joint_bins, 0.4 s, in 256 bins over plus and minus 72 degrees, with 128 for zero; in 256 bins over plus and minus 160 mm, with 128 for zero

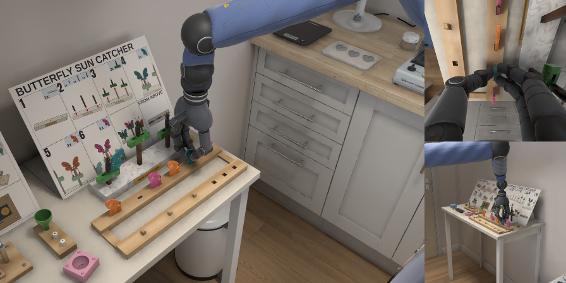R joints 99 15 -113 91 -68 6 150, 802 25 59, 4 1 -100, 96 28 4, 2, tips 0 -14 177, 15 11 178, -15 10 178. Torso joints 735. Base. Camera 10 489 844, 65 -43 -63, -52 -85 6

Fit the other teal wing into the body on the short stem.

133 129 132 130 124 132 128 0 128 134 125 128 123 126 128 124 126 129 128 128 128
